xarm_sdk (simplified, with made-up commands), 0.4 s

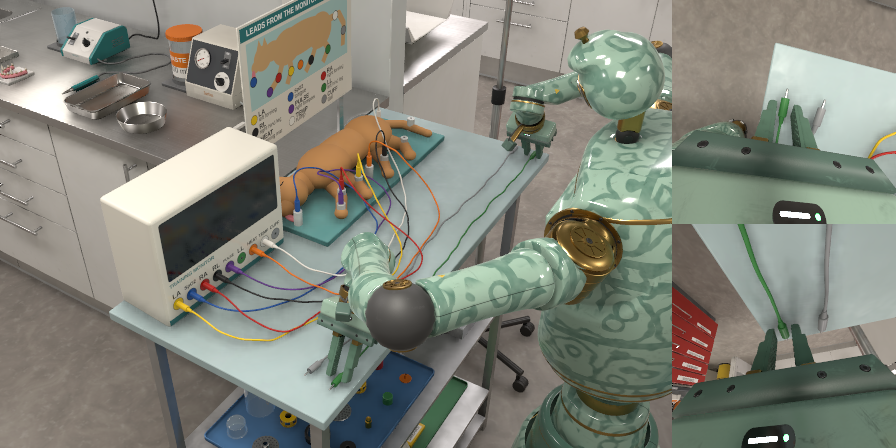R 381 -485 20, 1 -47 -88, 100 0 1, 22. L 381 415 20, -2 47 -88, 100 0 -2, 21. Base. Camera -141 1184 1003, 46 -67 -58, -83 -55 -2
right.set_servo_cartesian([381.3, -484.9, 20.0, 179.5, 28.1, 89.6])
right.set_gripper_position(166)
left.set_servo_cartesian([380.8, 415.3, 20.2, -178.7, -28.2, 89.3])
left.set_gripper_position(163)
base.move(0.0, 0.0, 0.0)

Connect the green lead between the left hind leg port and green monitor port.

right.set_servo_cartesian([381.3, -485.1, 17.1, 179.4, 28.0, 89.6])
left.set_servo_cartesian([380.4, 414.8, 17.5, -178.8, -28.0, 89.3])
